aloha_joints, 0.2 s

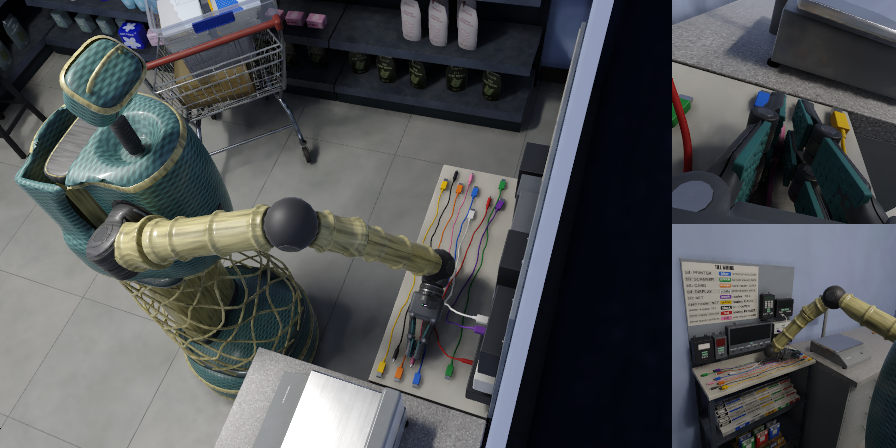R joints 113 -9 20 79 106 96 151, 817 -171 29, -1 -95 -31, -100 1 0, 10. Torso joints 653. Base. Camera 1036 -681 1503, -31 46 -83, 92 35 -15
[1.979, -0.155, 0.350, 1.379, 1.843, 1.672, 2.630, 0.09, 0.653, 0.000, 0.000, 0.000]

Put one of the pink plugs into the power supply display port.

[1.991, -0.150, 0.353, 1.397, 1.833, 1.656, 2.629, 0.00, 0.653, 0.000, 0.000, 0.000]
